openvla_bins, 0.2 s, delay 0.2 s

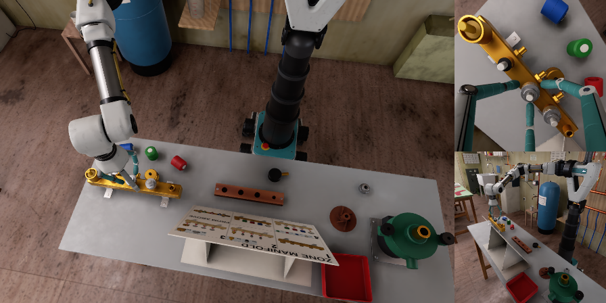R -308 92 914, 2 45 89, 98 -17 7, 43, tips 0 -28 200, 24 14 200, -25 14 199. Base. Camera 947, -2 -45 -89

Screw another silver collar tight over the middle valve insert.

127 128 128 127 90 52 58 128 131 129 125 126 128 130 127 129 128 128 128
